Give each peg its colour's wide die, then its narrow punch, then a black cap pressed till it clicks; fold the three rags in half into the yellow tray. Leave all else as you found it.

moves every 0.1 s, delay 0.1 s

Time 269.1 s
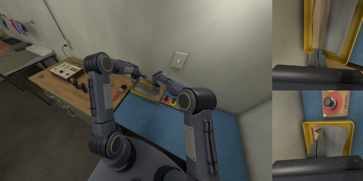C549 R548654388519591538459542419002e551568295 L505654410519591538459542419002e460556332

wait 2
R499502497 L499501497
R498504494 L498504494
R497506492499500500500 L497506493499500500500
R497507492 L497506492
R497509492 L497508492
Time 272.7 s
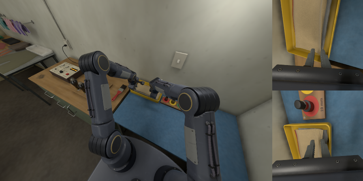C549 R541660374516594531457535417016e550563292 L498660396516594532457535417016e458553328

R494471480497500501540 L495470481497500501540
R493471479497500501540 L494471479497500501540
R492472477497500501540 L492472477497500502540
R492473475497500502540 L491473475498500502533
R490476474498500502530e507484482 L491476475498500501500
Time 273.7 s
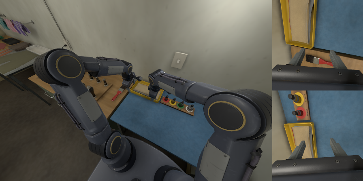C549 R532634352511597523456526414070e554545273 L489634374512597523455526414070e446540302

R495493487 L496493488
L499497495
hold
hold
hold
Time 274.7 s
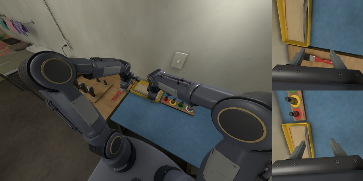C549 R530631347511597522455525414070e555543269 L487631369511597522455524414070e444538297

hold
hold
hold
hold
hold
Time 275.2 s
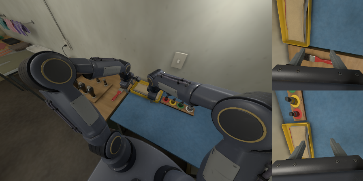C549 R530631347511597522455525414070e555543269 L487631369511597522455524414070e444538297

done
